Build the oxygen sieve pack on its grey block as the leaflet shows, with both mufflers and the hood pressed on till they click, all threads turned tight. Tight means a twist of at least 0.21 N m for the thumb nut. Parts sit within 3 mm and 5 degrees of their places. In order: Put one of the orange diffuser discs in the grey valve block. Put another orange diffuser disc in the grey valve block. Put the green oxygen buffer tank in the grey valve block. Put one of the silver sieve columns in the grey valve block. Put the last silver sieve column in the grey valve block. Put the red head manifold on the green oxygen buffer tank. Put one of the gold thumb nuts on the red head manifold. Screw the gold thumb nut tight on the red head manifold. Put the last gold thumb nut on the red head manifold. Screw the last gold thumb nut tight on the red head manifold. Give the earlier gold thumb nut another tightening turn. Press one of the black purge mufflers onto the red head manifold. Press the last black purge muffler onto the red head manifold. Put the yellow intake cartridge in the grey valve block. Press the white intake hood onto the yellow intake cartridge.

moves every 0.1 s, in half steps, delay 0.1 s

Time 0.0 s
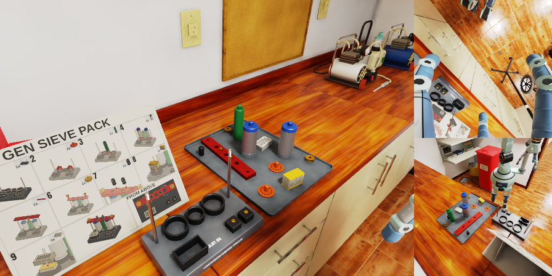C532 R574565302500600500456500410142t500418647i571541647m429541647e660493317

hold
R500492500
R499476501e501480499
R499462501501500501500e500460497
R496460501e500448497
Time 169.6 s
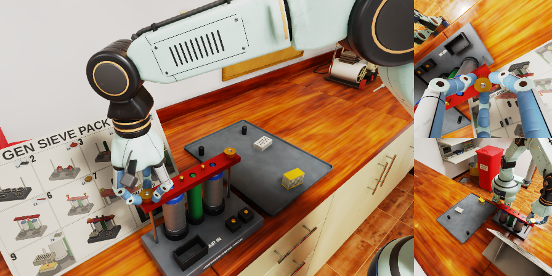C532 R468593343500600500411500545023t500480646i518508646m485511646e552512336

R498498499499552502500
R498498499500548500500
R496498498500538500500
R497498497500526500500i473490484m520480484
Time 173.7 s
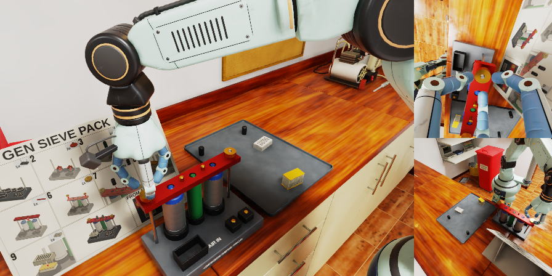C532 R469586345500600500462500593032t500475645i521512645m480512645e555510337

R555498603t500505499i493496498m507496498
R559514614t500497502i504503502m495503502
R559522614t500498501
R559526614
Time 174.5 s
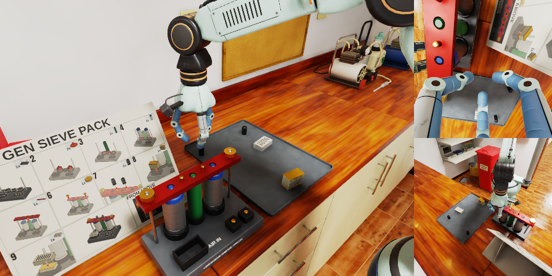C532 R492590392500600499462501593035t500474647i522513647m478513647e567504355

R558528611
R556526610
R558528611
R559528614
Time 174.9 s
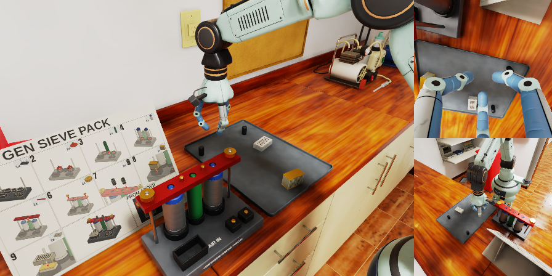C532 R504597416500600500462500592036t500474647i522513647m478513647e570508365

R559530614500498500500
R558530611
R558532611
R556536610
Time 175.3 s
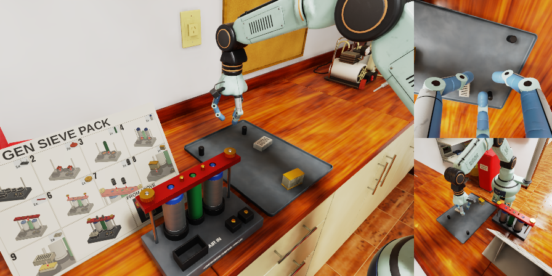C532 R517603442500600499461501592036t500474647i522513647m478513647e572516379

R555540608
R548546594
R540552577
R525550551
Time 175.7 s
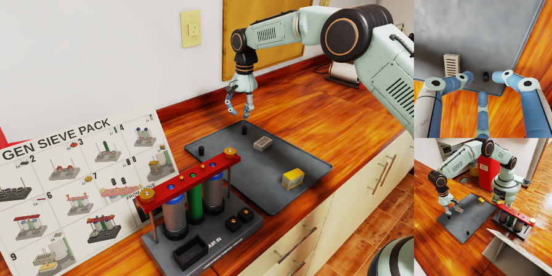C532 R529612465500600499461501592036t500474647i522513647m478513647e575530394

R514544528
R506526511
hold
hold
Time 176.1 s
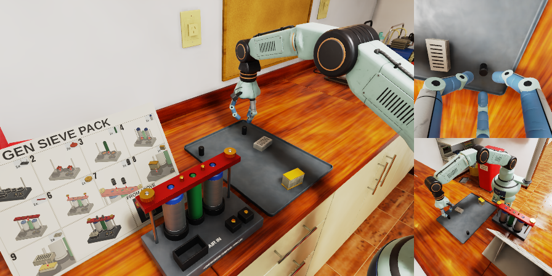C532 R532621472500600499461501592036t500474647i522513647m478513647e575539399

hold
R498514499
R500528500
R500544500
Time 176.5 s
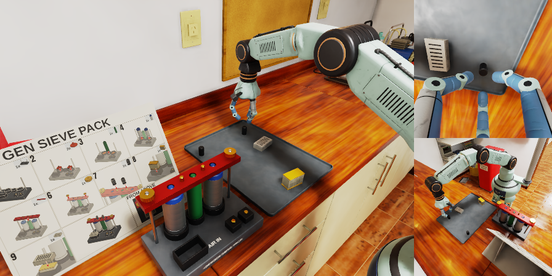C532 R532622472500600500461500592036t500474647i522513647m478513647e575539399

R500548500
R499542502
R500532500
R500516500
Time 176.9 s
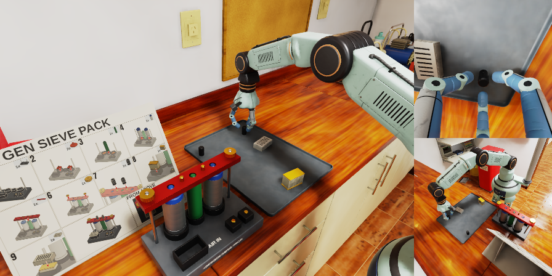C532 R533631472500600500461500592036t500474647i522513647m478513647e575543401

hold
hold
Rt500505500i496498500m505498500
hold
Rt500505500i496498500m505497500
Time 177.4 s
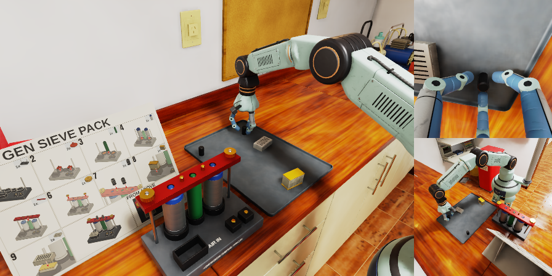C532 R532633472500600500461500592034t500475647i522512647m478513647e574544401

Rt500505500i496497500m505497500
Rt500505500i496497500m504497500
Rt500505500i496497500m505497500
Rt500505500i495498500m505497500
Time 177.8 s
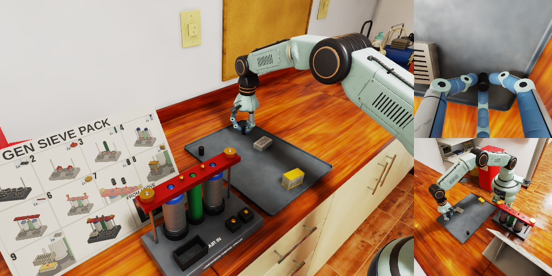C532 R533633472500600500461500592021t500482647i517509647m484509647e574544401

Rt500505500i495498500m505497500
Rt500505498i493497497m507496497
Rt500514492i482489488m518489488
Rt500522486i472483478m528484477
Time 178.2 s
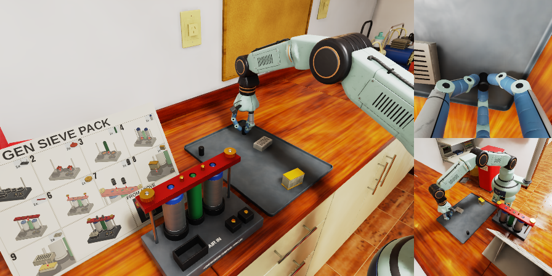C532 R533633472500600500461500592015t500485647i514508648m487508648e574544401

Rt500524485i470482476m530483475
Ri471483477m529484476
hold
Rm528484477
hold
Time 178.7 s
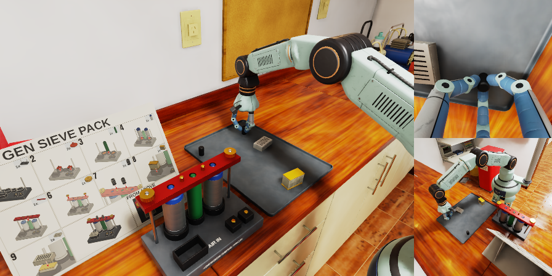C532 R533633472500600500461500592012t500486646i513508646m489507646e574544401

hold
R500482500
R498462495
R491442476502498501500
R479434453
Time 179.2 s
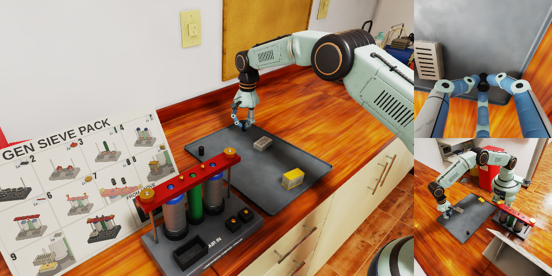C532 R532628471500600500461500592012t500486646i513508646m489507646e575542400

R467430426
R459434405498498499500
R455438395
R452444391498498499500
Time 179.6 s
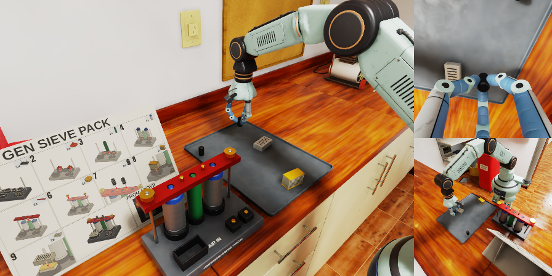C532 R525613454500600501459499591012t500486646i513508646m489507646e574525389

R451448388498496499500
R451450388
R450452386498498499500
R450452386498498499500
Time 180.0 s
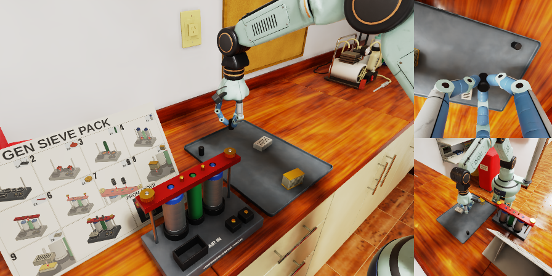C532 R515602430500600501457499590012t500486646i513508646m489507646e573511373

R451452388500498500500
R451450388500496500500i472482477
R450450386
R451452388498498499500
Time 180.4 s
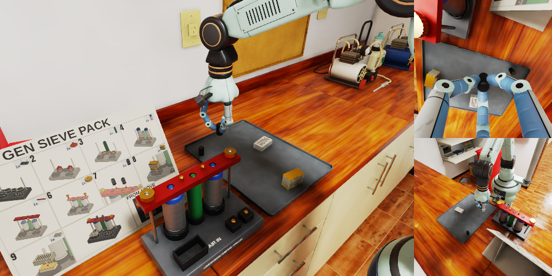C532 R504591405500600502455498589012t500486646i513507646m489507646e574502359

R450452390498498499500
R449452388498496499500
R450456386
R450462390
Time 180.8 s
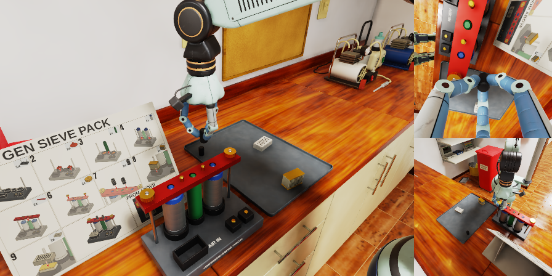C532 R494580380501600502453499588012t500486646i513507646m489507646e573499349

R455476399498498499500
R460492412
R472514439
R484526467
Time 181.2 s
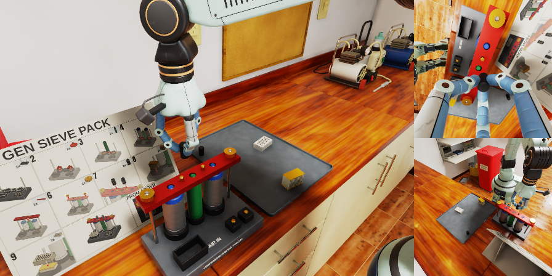C532 R485576359501600502453499588012t500486646i513507646m489507646e569499341

R495520487
R499508497499500502500
hold
hold
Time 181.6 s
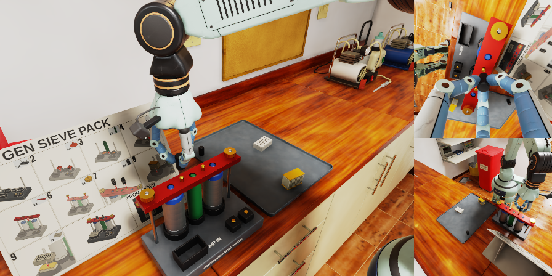C532 R484580356501600501453499588012t500486646i513507646m489507646e567500340

R500508500
R499516502
R499522502497498501500
R500522500
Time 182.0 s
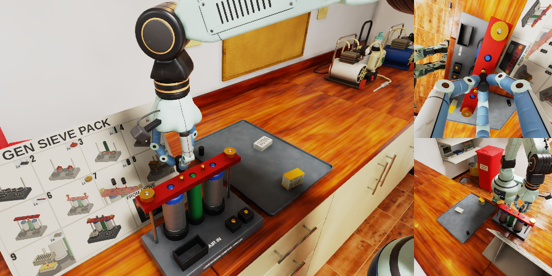C532 R484582356501600501452499588012t500486646i513507646m489507646e567500340

R500520500
R500516500
R500514500
R500510500
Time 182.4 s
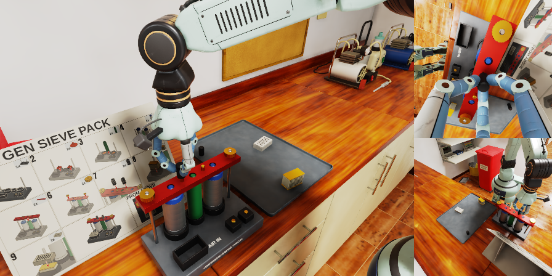C532 R484586356500600500452500588012t500486646i513507646m489507646e566501341

hold
hold
hold
R500506500
R500510500
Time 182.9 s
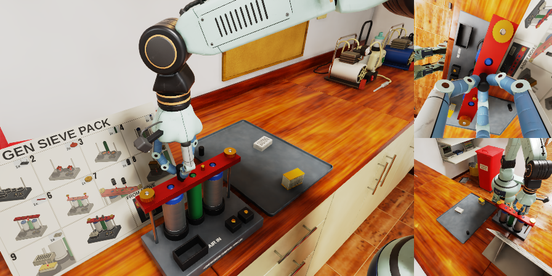C532 R484587356500600500452500588012t500486646i513507646m489507646e566501341

R500512500
R500514500
R500514500
R500518500i472481477m528484478
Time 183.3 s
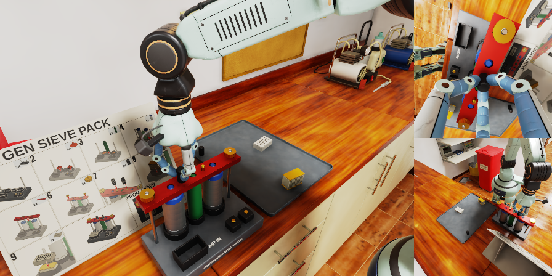C532 R484589356500600500452500588012t500486646i513507646m489507646e566501341

hold
hold
R500504500i471484478m528483478
R500496500
R500496500
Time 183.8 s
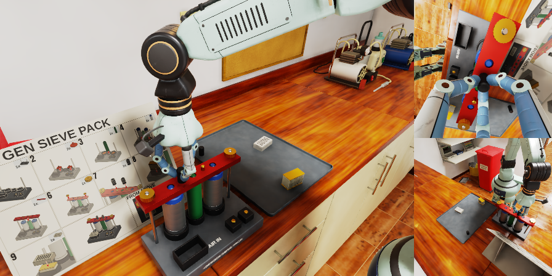C532 R484590356500600500452500588012t500487646i513507646m489507646e566501341

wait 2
Rt500512494i484491491m516491490
Rt500501500i499500500m501500500
Rt500498500i502501500m498501500
Rt500496500i503502500m497502500
Rt500494499i504502499m494503499
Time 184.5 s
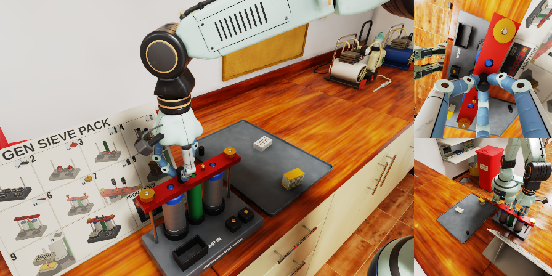C532 R484589356500600500452500588016t500485647i515509647m487508647e566501341

Rt500494500i504502500
Rt500496500i502501500m496502500
hold
hold
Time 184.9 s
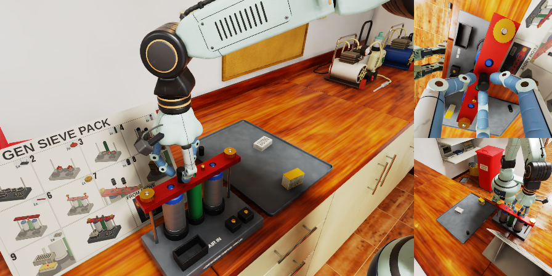C532 R484589356500600500452500588027t500478646i519511646m481511646e566501341

hold
R500480500t500496500i504502500m496502500
R500462504
R502454525
R504460554
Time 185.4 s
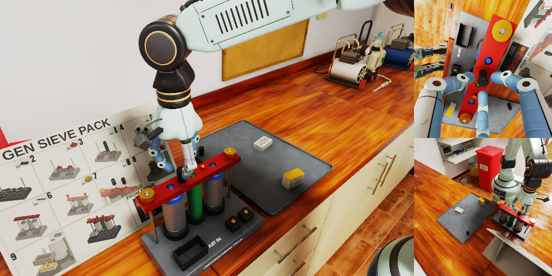C532 R484585357500600500452500588033t500475646i521512646m479512646e567500341

R507490587498498499500
R511524612
R512544621500496500500
R510552620
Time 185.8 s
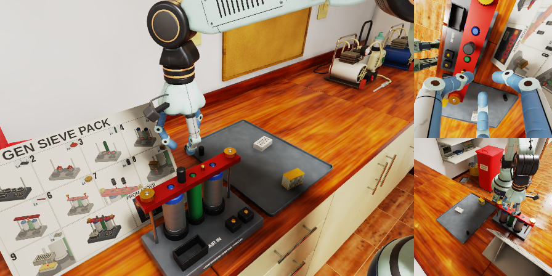C532 R485582374500600499451501587036t500474646i522513646m478513646e566503347

R510554619502496501500
R510554619503496499500
R510554619503496499500
R510556620502496501500
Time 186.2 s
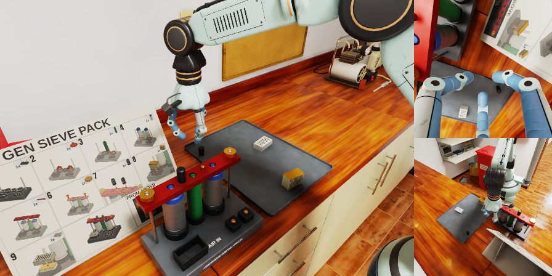C532 R487594400501600499448501586036t500474646i522513646m477513646e561511360

R511558617
R511560612502496501500
R508566595
R505568577502498501500
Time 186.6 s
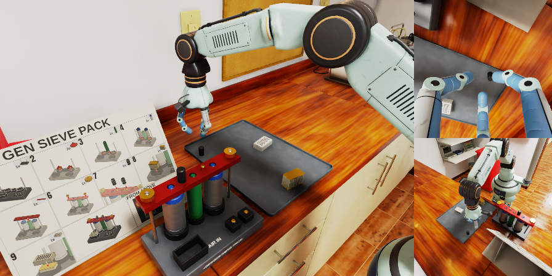C532 R490606426501600499446501584036t500474646i522513646m477513646e557527375

R503562547
R502552525
R499528508
R499510502
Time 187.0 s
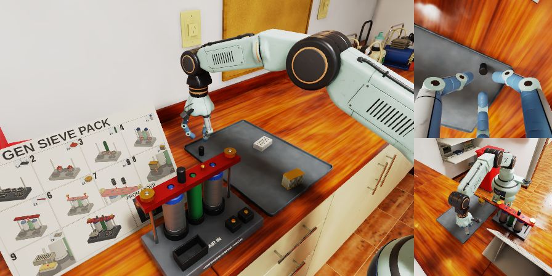C532 R490620438500600499445501584036t500474646i522513646m477513646e555539383

hold
hold
R501512498
R501528498
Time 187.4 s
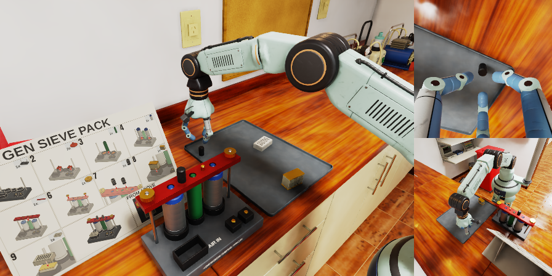C532 R490621438500600500445500584036t500474646i522513646m477513646e555540383

R501542498500498500500
R500548500
R500542500
R500530500
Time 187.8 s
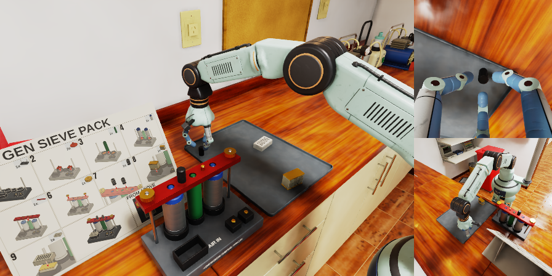C532 R491629438500600500445500583036t500474646i522513646m477513646e554542383

R500516500
hold
hold
hold
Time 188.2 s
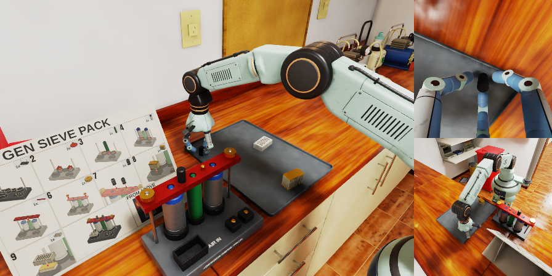C532 R491633438500600500445500583036t500474646i522513646m477513646e553544384

Rt500504500i496498500m504498500
hold
Rt500504500
Rt500504500i496498500m504498500
Rt500504500i496498500
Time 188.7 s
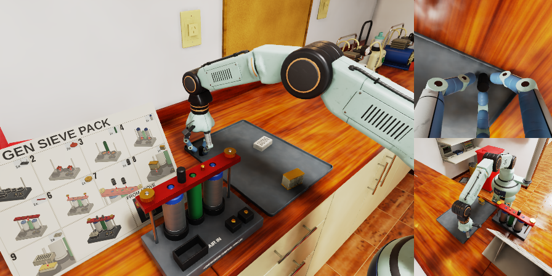C532 R491633438500600500445500583028t500478646i519511646m481511646e553544384

Rt500504500i496498500m504498500
Rt500504500i496498500m504498500
Rt500504500i496498500m504498500
Rt500504500i496498500m504498500
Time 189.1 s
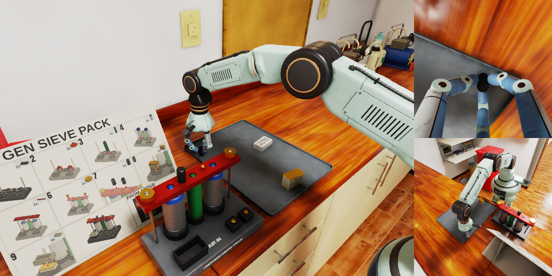C532 R491633438500600500445500583018t500483646i515509647m485509646e553544384

Rt500499500i499499499m501499499
Rt500509496i488493493m512493493
Rt500518490i477486484m523486484
Rt500524485i471483477m529483477
Ri472484478m528484478
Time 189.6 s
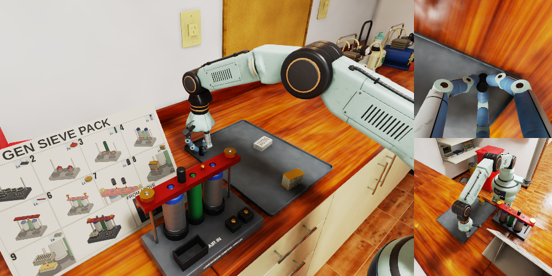C532 R491633438500600500445500583013t500485646i512507646m487507646e553544384

hold
Ri473484479m527484479
Rt500522487m527483479
hold
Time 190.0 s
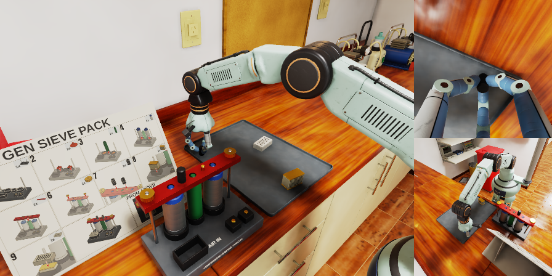C532 R491633438500600500445500583012t500486645i512507645m488508645e553544384

hold
R500482500
R502462496
R501440483
R501426463
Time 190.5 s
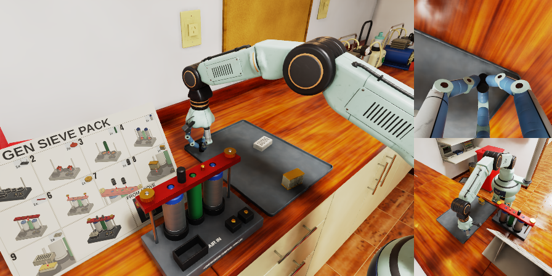C532 R491628437500600500445500583012t500486645i512507645m488508645e554542383

R504416438
R504416417501500498500
R504418403
R505424397499500497500
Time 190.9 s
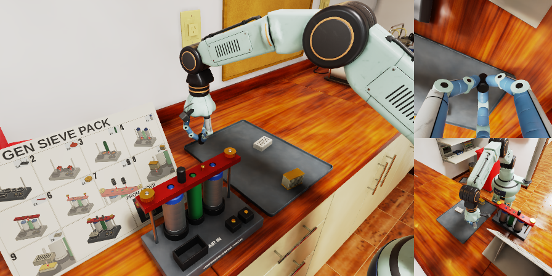C532 R492610423500600501444499583012t500486645i512507645m488508645e558525374

R506426393
R504426392
R504426392499500497500
R504428392
